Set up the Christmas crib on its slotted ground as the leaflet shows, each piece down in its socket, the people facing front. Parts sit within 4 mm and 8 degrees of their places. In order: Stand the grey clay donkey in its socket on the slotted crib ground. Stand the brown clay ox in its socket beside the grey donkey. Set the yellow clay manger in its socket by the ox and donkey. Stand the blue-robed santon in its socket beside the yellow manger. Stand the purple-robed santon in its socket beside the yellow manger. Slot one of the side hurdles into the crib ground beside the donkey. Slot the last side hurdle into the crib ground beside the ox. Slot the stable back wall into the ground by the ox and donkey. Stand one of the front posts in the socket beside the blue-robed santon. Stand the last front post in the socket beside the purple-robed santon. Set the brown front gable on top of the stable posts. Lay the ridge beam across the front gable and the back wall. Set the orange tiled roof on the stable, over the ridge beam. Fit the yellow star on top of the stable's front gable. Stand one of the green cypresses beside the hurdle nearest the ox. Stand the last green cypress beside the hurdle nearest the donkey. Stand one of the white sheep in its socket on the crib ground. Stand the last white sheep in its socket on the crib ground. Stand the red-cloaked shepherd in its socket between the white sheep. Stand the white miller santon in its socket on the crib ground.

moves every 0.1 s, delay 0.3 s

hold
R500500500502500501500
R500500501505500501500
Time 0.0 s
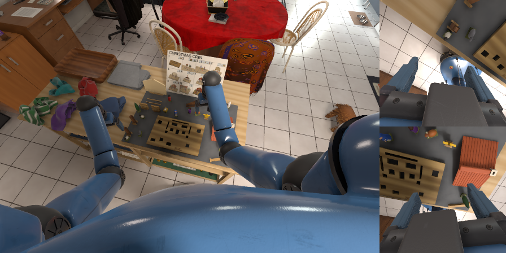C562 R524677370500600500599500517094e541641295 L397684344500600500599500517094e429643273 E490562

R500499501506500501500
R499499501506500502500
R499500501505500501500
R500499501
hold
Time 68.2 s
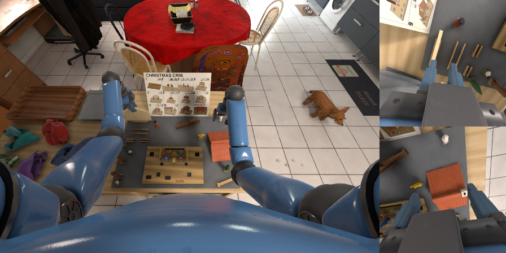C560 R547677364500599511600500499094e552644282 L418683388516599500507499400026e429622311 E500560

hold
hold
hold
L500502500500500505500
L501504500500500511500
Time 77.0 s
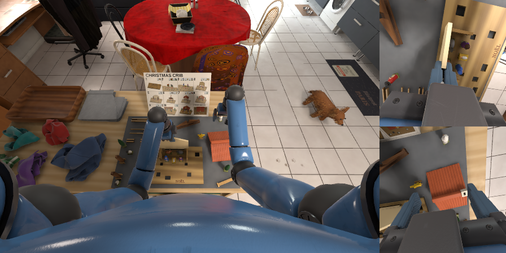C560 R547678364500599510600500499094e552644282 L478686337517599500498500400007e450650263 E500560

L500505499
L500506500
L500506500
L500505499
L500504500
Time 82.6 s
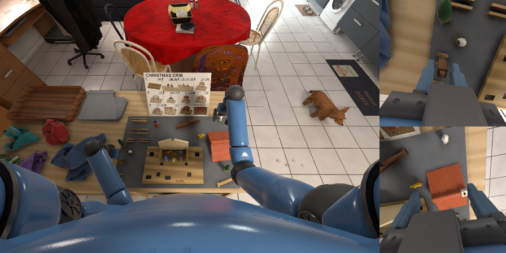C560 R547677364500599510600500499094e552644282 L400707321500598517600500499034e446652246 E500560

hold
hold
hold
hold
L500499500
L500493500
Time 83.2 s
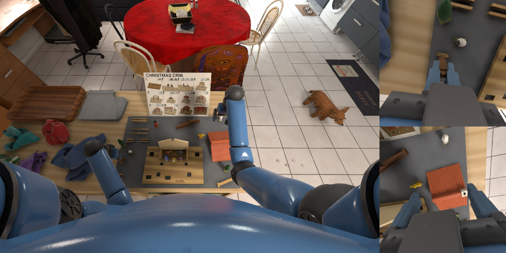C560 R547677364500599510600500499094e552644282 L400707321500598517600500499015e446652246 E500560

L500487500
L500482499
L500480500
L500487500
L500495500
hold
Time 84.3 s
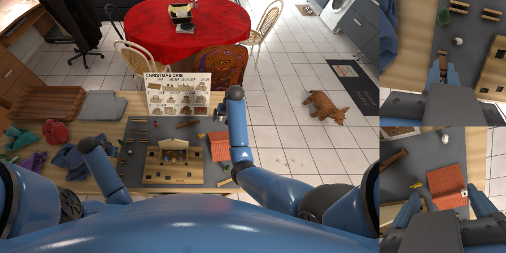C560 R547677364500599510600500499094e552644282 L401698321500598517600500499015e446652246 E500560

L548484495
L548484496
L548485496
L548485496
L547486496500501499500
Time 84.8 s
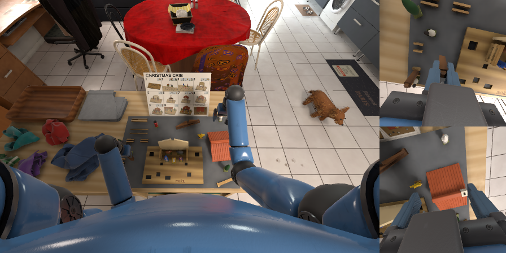C560 R547677364500599510600500499094e551644282 L423691319499598517600501499015e450651236 E500560

L544489496
L538496496
L531503497
L523510498
L518516499
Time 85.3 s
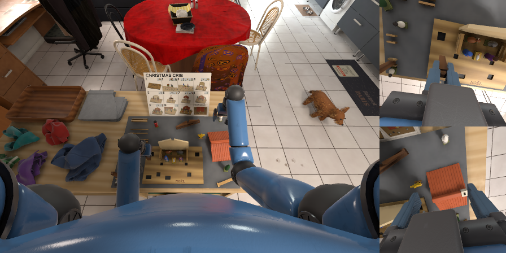C560 R547677364500599510600500499094e552644282 L448684316499598518600501499015e446650230 E500560

L513523499
L508527499
L504526499
L502522499
L501512500
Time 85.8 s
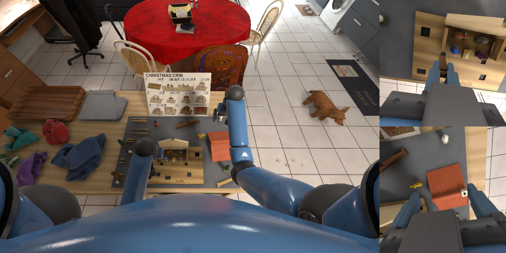C560 R547677364500599510600500499094e552644282 L459693315500599517600500499015e442650228 E500560

L500503500
hold
hold
L500502500
L500505500
L500505500
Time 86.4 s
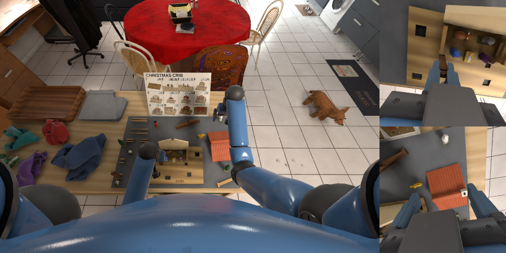C560 R547677364500599510600500499094e552644282 L459700315500598517600500498015e442650227 E500560

L500505500
L500505500
L500505500
L500505500
L500505500
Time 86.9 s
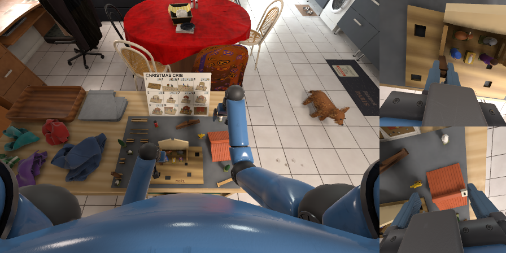C560 R547677364500599510600500499094e552644282 L459703315500598517600500498015e441650227 E500560

hold
hold
hold
L500502500500500500510
L500502500500500500504
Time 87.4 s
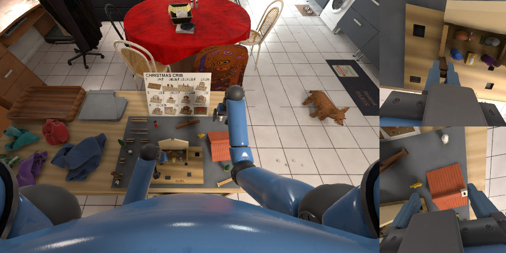C560 R547677364500599511600500499094e552644282 L459705315500598518600500498015e441650227 E500560

hold
hold
hold
hold
hold
hold
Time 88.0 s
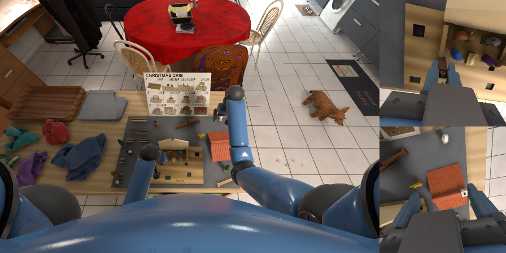C560 R547677364500599510600500499094e552644282 L459705315500598517600500498019e441650227 E500560

L500498499
L500490500
L499481500
L499475500
L498474499499500500515
L495480498
L490487497
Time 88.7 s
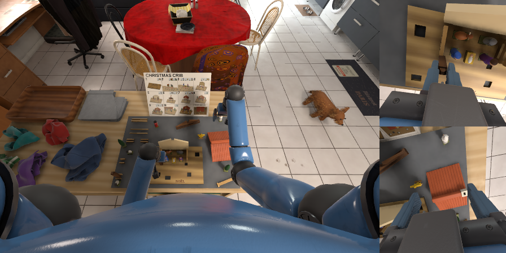C560 R547677364500599510600500499094e552644282 L459701315500598518600500498019e442650227 E500560

L478488493498500500500
L467487490497500500500
L459487488496500500500
L455488487496500500500
L454491486496500501500
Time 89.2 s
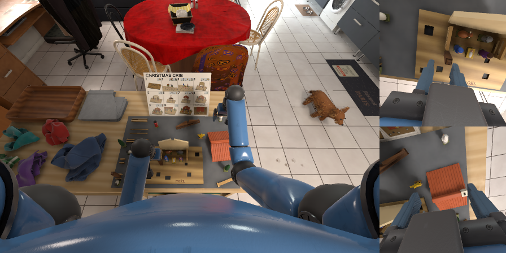C560 R547677364500599510600500499094e552644282 L454691313500599516600500498034e443650226 E500560

L453495486496500501500
L452500486496500501500
L453504486496500501500
L453508487496500501500
L455511487496500501500
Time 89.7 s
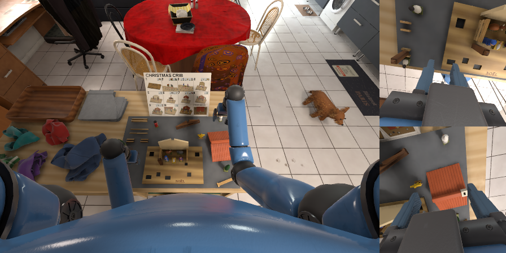C560 R547677364500599511600500499094e552644282 L429685306501600509600499498034e452650228 E500560

L461514488496500501500
L469514491497500501500
L480513494498500501500
L490511497
L496506499499500501500
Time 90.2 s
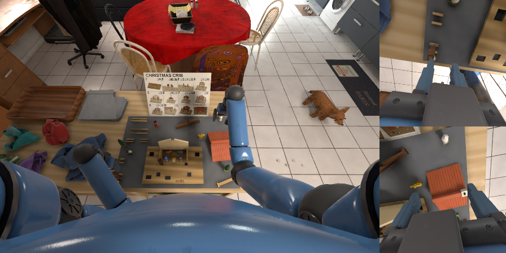C560 R547677364500599510600500499094e552644282 L407689300501600503600499498034e453651238 E500560

hold
hold
L500508501500499501500
L500517501
L501521500
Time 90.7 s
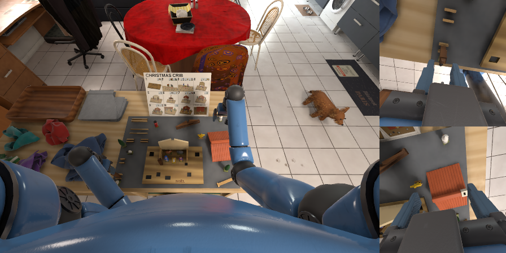C560 R547677364500599510600500499094e552644282 L399695298500600500600500498034e452651240 E500560

L501522500
L500519499
L500514499
L500508500
hold
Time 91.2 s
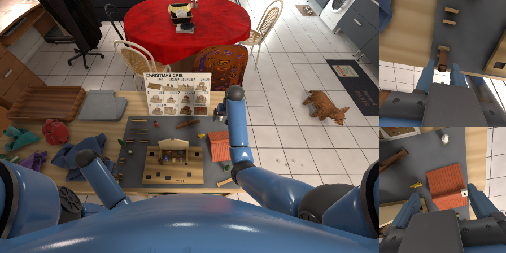C560 R547677364500599510600500499094e552644282 L400703298500600500600500499034e453651239 E500560

hold
L500499499500500500466
hold
hold
hold
hold
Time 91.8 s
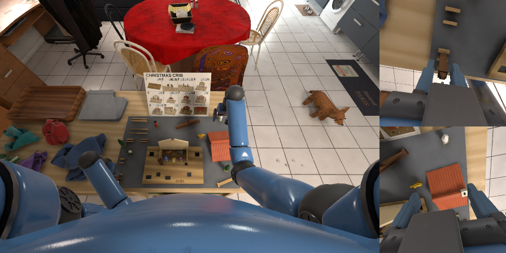C560 R547677364500599510600500499094e552644282 L399707298500600500600500499034e453651238 E500560

hold
hold
hold
L500499500
L500493500
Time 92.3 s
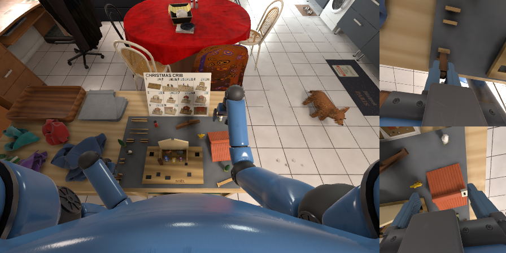C560 R547677364500599510600500499094e552644282 L399707298500600500600500499015e453651238 E500560

L500487500
L500482500
L500480500
L500486500
hold
hold
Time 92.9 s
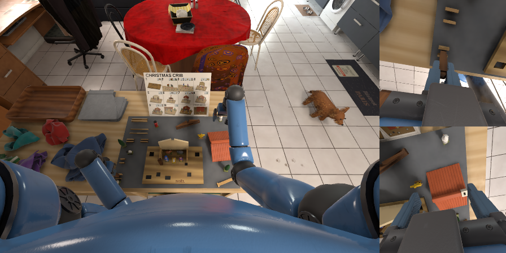C560 R547677364500599510600500499094e552644282 L399701298499600500600501499015e453651239 E500560

hold
L503492502501500501500
L507484505502500502500
L515480509503500501500
L523480513503500501500
L533482520503500501500
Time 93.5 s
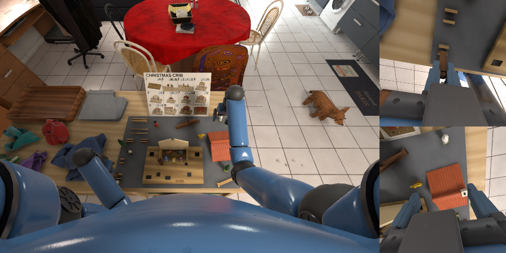C560 R547677364500599510600500499094e552644282 L400697298499600500600501499015e453651239 E500560

L540485525504500500500
L544488527505500500500
L545489527505500499500
L546490526505500498500
L547490524505500497500
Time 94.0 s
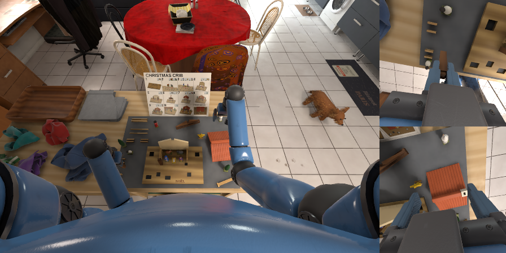C560 R547677364500599510600500499094e552644282 L415687307496600506600504499015e451651235 E500560

L549489520505500497500
L550489515505501497500
L552489509504501496500
L553489503504500495500
L552489498503500494500
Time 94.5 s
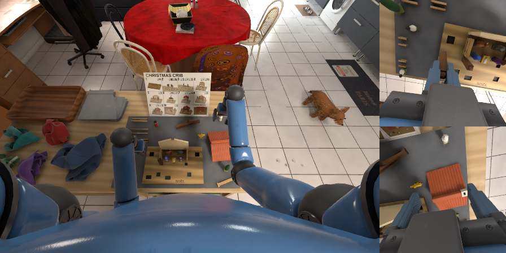C560 R547677364500599510600500499094e552644282 L441682320498599515600502500015e447651237 E500560

L552490494502501494500
L552491492501501495500
L552493491499501495500
L547500492498501496500
L540509494497500497500
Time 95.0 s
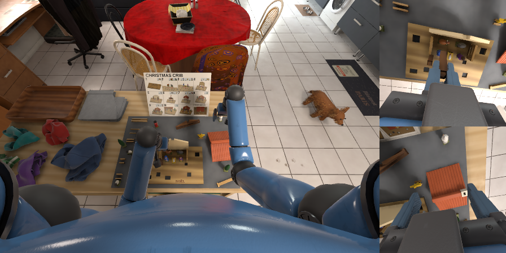C560 R547677364500599510600500499094e552644282 L469676321506598521600495499015e444652239 E500560

L530516495496500498500
L519522496495500500500
L510530497494500502500
L505537497493500504500
L502539498493500505500
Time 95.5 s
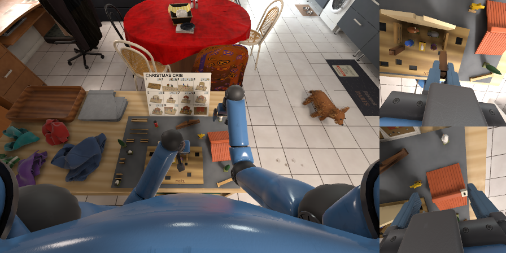C560 R547677364500599510600500499094e552644282 L493678316511598517599490498015e445652245 E500560

L500535498494500504500
L499524498495500504500
L499512499495500504500
L499505499
hold
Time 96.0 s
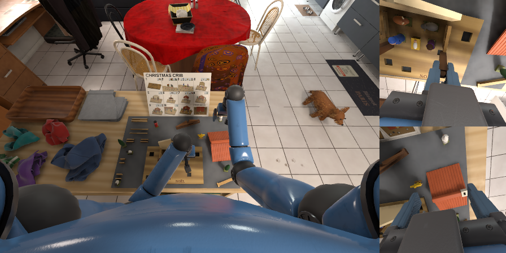C560 R547677364500599510600500499094e552644282 L496697315503600505600497499015e447652248 E500560

hold
L500499500
hold
L500499499500501500500
L500500498499501500500
L500501498
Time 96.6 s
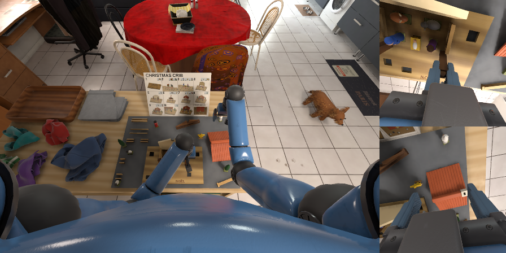C560 R547677364500599510600500499094e552644282 L495701315500600501600500499015e449652250 E500560

L500502499
L500503500
L500504500
L500505500
L500506499
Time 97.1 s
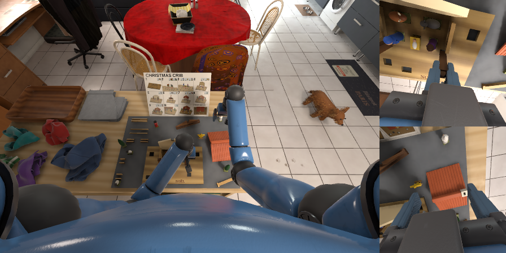C560 R547677364500599510600500499094e552644282 L495701314500600500600500499015e449652250 E500560

L500505500
L500504500
L500503500
hold
hold
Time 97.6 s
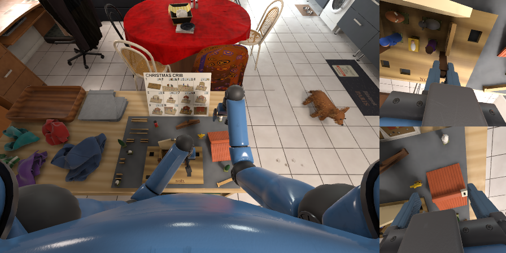C560 R547677364500599510600500499094e552644282 L495704314500600500600500498015e449652250 E500560

hold
L500502500500500500510
L500502499500500500504
hold
hold
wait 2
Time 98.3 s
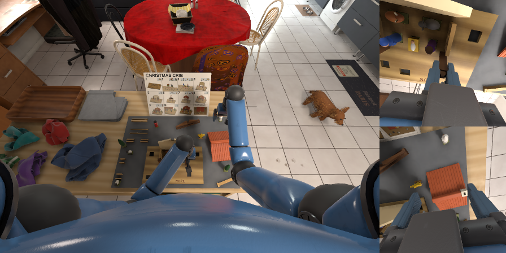C560 R547677364500599510600500499094e552644282 L495705314500600500600500498023e449652250 E500560

L499494500
L499483500
L500477501500501500500
L501476503501503500500
L500478508502506500507
